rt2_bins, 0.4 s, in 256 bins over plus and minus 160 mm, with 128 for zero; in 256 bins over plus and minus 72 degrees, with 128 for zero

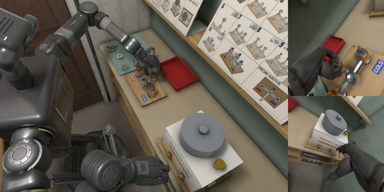R 362 -293 237, 0 0 -100, 100 0 0, 96, tips 15 -12 123, 21 106 124, 4 106 125, -13 107 122, -28 104 102. L 492 249 93, -1 0 -100, -99 13 1, 35, tips 15 -22 125, 24 -72 125, 6 -72 125, -10 -40 66, -21 -39 59. Base. Camera 347 -406 834, 8 56 -82, 99 -17 -2

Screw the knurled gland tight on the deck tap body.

0 128 128 128 128 128 128 0 128 128 128 128 128 128 128 128 128 128 128 128 128 128 128 129 129 128 128 128 206 161 128 128 128 128 128 128 128 128 128 128 128 128 128 128 128 128 128 128
